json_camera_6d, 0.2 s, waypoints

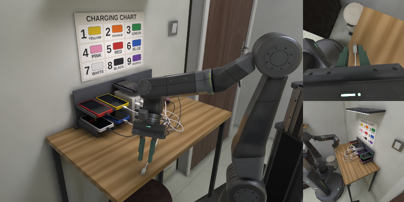R -21 193 742, -15 99 -8, -96 -13 24, 23. Camera 1384, 2 -91 -41
{"arm": {"position": [-0.021, 0.193, 0.742], "rotation": [-0.222, -0.116, -0.968, -0.963, -0.127, 0.236], "gripper": 0.023}}

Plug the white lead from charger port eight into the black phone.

{"arm": {"position": [-0.025, 0.221, 0.754], "rotation": [-0.250, -0.120, -0.961, -0.954, -0.138, 0.265], "gripper": 0.023}}
